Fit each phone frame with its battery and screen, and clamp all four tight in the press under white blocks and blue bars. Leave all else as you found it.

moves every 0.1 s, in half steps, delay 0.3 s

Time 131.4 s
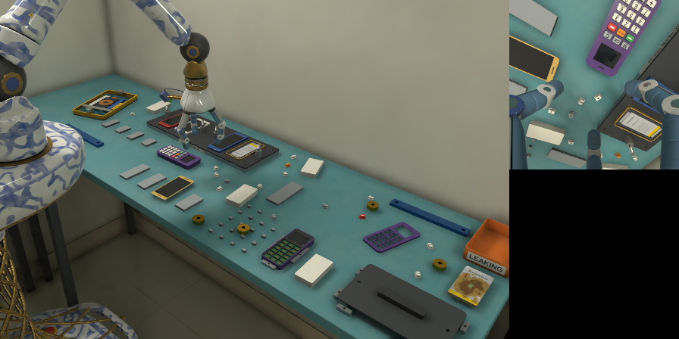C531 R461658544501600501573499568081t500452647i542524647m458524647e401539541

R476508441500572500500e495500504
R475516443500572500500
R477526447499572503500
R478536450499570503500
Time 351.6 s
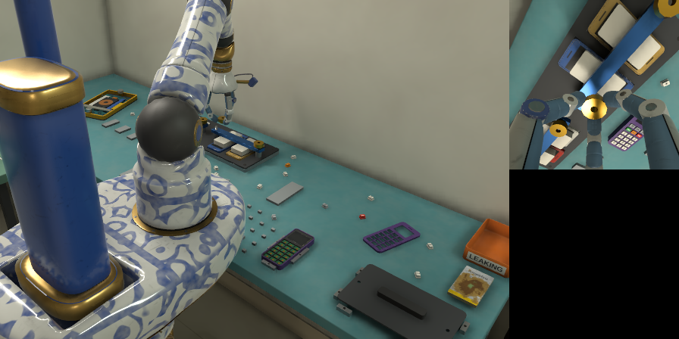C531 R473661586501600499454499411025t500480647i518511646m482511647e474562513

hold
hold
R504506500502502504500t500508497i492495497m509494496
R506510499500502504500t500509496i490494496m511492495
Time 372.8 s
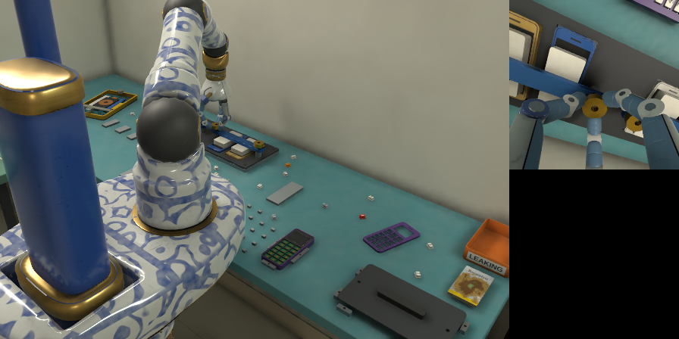C531 R470668588499600500449500586023t500481646i518509646m483510646e461569516

R500500500499618498500
R500500500499618498500
R502500499500620500500
R502500499500618500500
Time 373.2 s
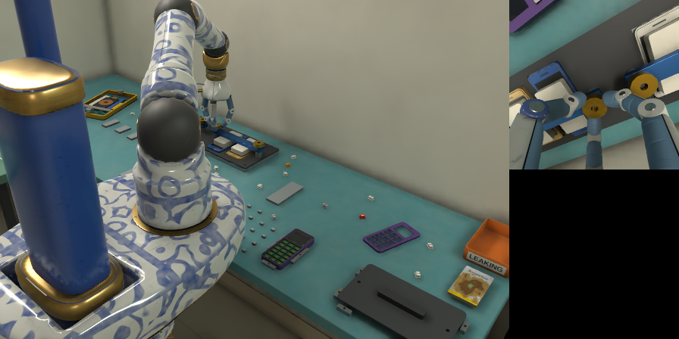C531 R470668588499600499534501594023t500481646i517509646m483510646e455571517

R502500499498618501500i477489486m521485486
R502500499498620501500
R502500499499620498500
R502500499499620498500e476516501
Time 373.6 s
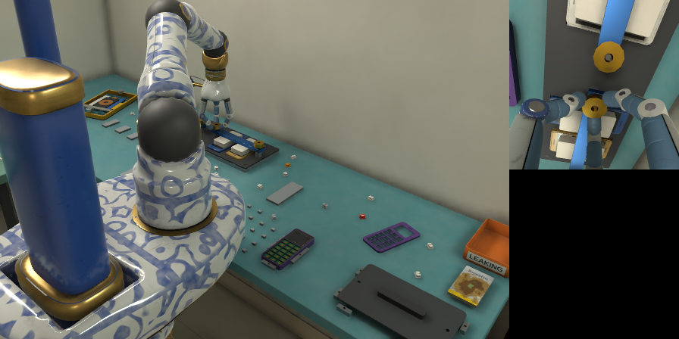C531 R470668589499600499594501535023t500481646i518509646m483510646e451573517

R502500499499618498500
R502500499499618498500
R502500499500616500500
R501500497500600500500i479489487m523487486
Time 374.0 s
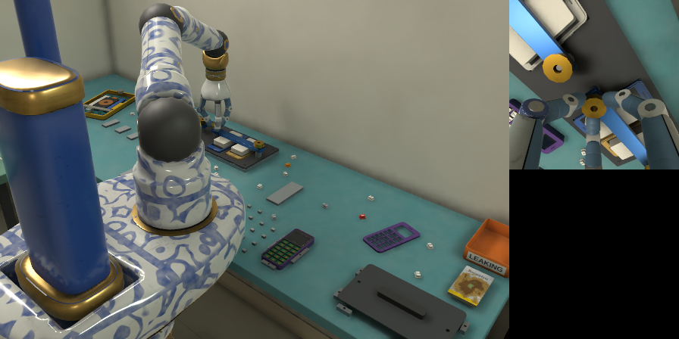C531 R470668589499600499587500450023t500481646i517510645m482509646e447576517

R501500497500576500500
R501500497499544498500
hold
hold
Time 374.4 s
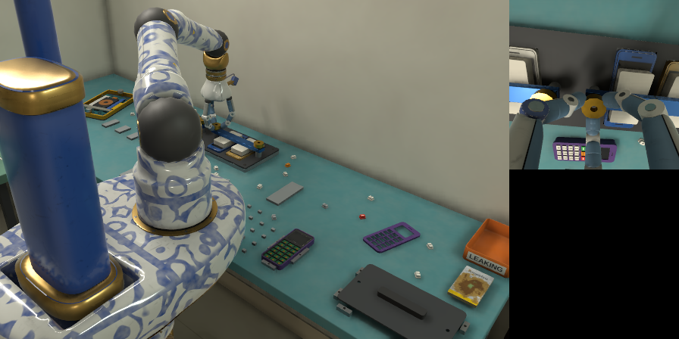C531 R470668589499600500538500407023t500481646i516510645m482509646e445577517

hold
R500500500498502501500t500510496i489494495m512493494
Rt500501500i499500500m501500500
R499500498500472500500t500499500i501500500m499500500
R499500498502436499500t500498500i501501500m499500500
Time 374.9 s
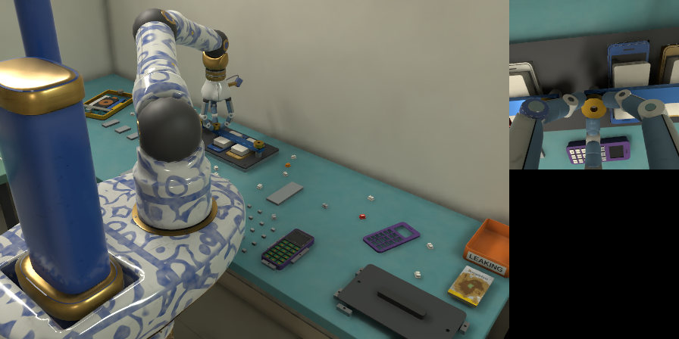C531 R470668589499600500525500403023t500481646i517510645m482509646e445578517

R500500500501406502500t500498499i501501499m499501499e508492498
R502500499501390502500t500498499i502501499m498502499
R500500500500382500500t500497500i503501500m497502500
R500498500502380499500i502500500
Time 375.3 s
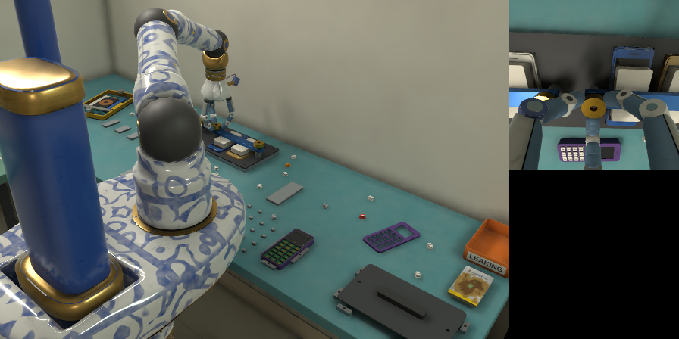C531 R470668589499600500552500414028t500478647i518512646m480509647e446577517

R500498500501380502500i502500501m499502501
R501498497501382502500t500499500e515488499
R502498499501380502500i501501501
R499500498500380500500i501501501
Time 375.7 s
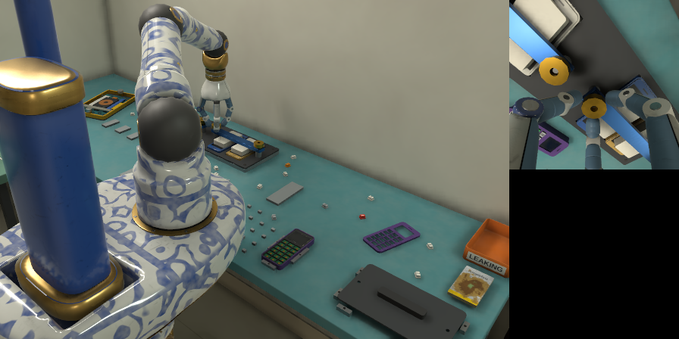C531 R470668589499600499596500473033t500475646i521512645m478511646e449575517

R500500500502382499500
R500498500503382501500
R500498500501382502500
R500500500500382500500
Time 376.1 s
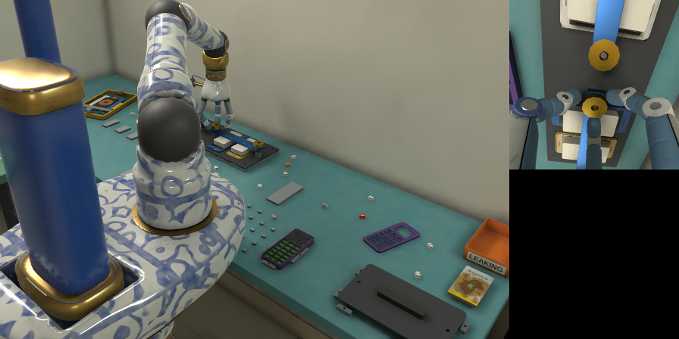C531 R470668588499600499582501557036t500474646i522513647m477513647e452572517

R500498500500382500500e516496501
R500498500500382500500
R500500500500382500500
R500500500501382502500
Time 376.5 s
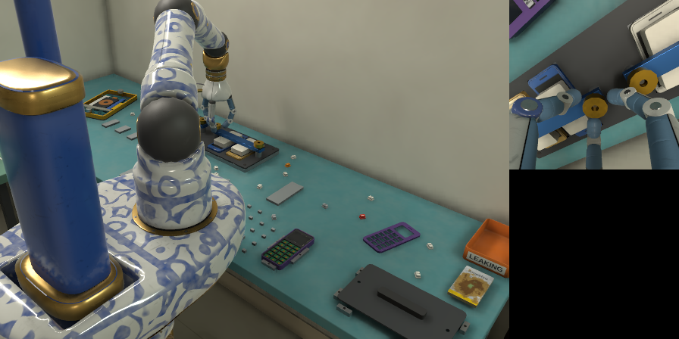C531 R470668588499600500510501600036t500474646i523513647m477513647e457570517

R500498500501382502500
R502498499502382499500
R500500500502382499500
R500500500500382500500
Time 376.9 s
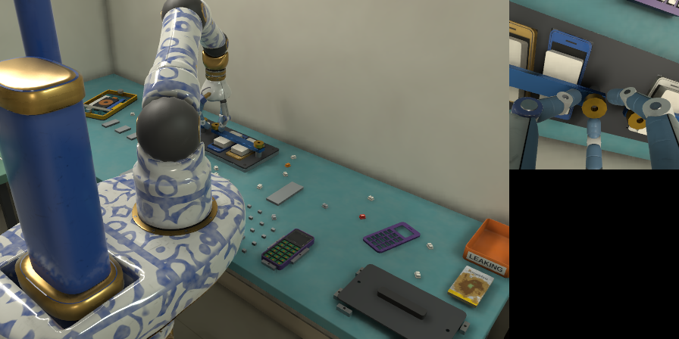C531 R470668588499600499430500571036t500474646i523513647m477513647e462569517

R500498500500382500500e520502499
R500498500501382502500t500503500i497498500m503499500
R500500500501382502500t500505500i495497500m505497500
R502500499502386499500i495497500
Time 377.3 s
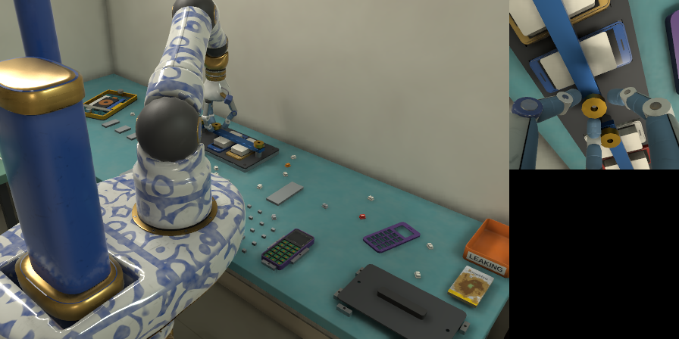C531 R470668589499600499402499481036t500474646i523513647m477513647e469568516

R500500500502400499500t500505500i495497500m505497500
R500498500500422500500t500505500i499499499m501500499
R502500499500458500500t500505498i492495496m508496496
R500500500500486500500t500514492i481487488m520489488
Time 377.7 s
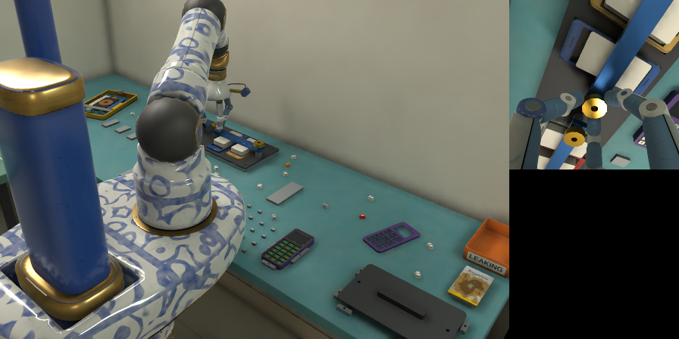C531 R470668588499600499449499414028t500478647i519511647m481510647e474569516

Rt500522487i471482480m531483480
Rt500524486i470482478m532483478
hold
hold
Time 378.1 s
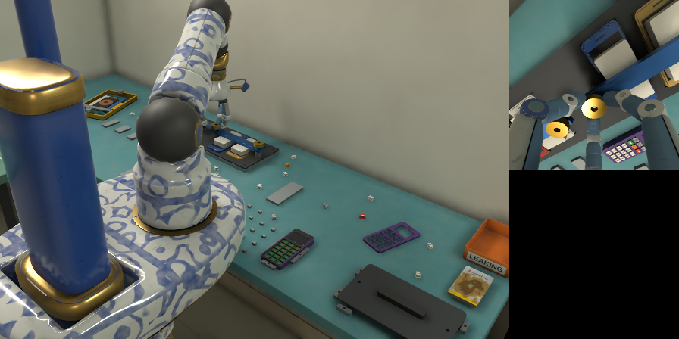C531 R470668588499600499474499403025t500480646i517510646m481510646e475569516

hold
R502496499m530483479
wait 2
R499496498500510500500
R499496498500528500500
R502496499500566500500e480494501
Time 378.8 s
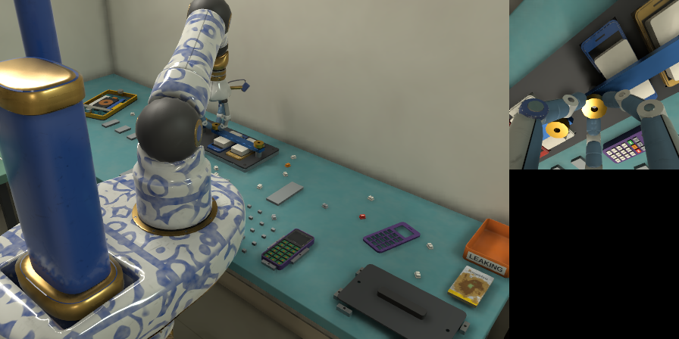C531 R470668589499600499474499404023t500481645i517510646m482510646e475569516

R502496499500602500500
R502496499500618500500
R499496498500620500500
R499496498499622498500
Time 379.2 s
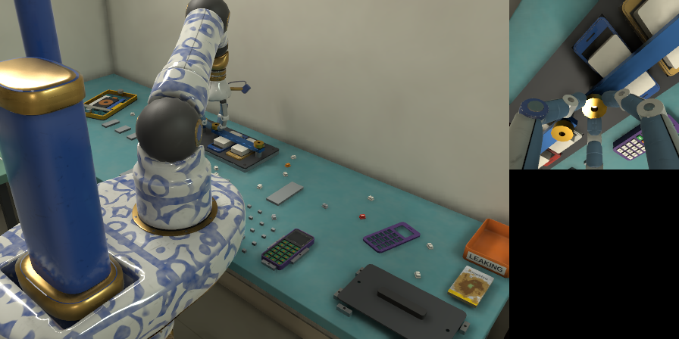C531 R470668589499600499451499413023t500481645i517509646m483510646e473569516

R499496498497622499500i469485478
R500496500498620501500
R502496499500622500500
R499496498500622500500i468485478m528481479e469500500
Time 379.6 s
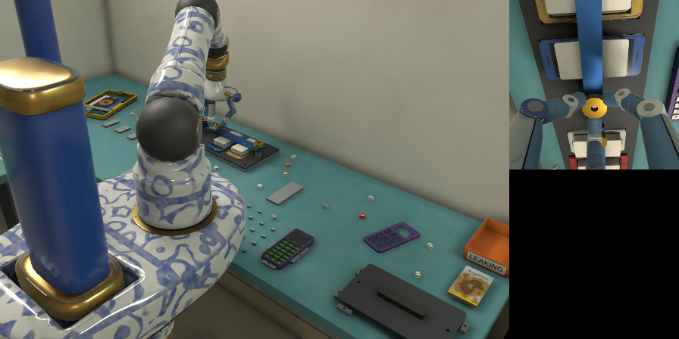C531 R470668588499600499402499482023t500481645i517509646m483510646e468568516

R499496498499622498500
R500496500499620498500
R500498500500620500500
R502496499500612500500
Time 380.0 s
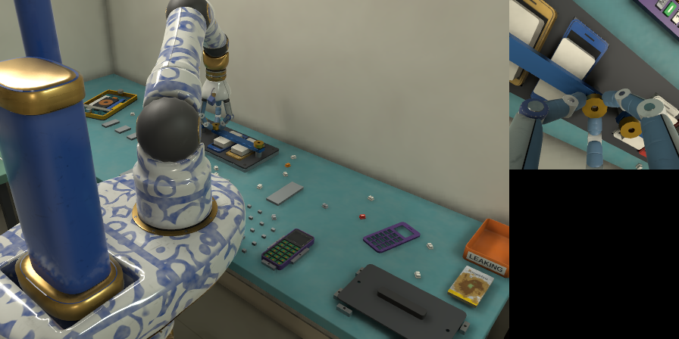C531 R470668588499600499424499565023t500481645i517509646m483510646e463568516

R502496499498602501500
R502496499498592501500
R502496499499582498500
R500496500499574498500
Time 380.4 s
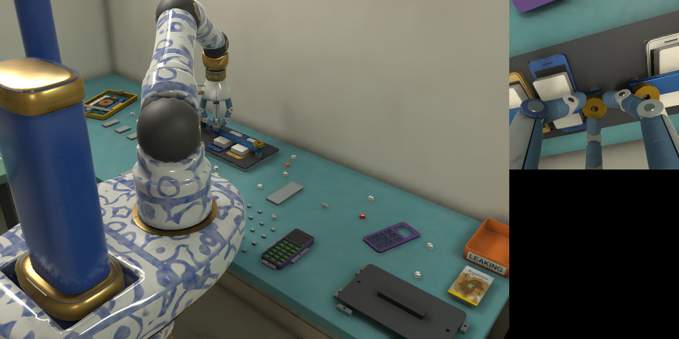C531 R470668588499600500500500600023t500481645i517510646m483510646e457570516

R502496499500566500500
R502496499500560500500e485506501
R502496499500554500500
R502496499500550500500
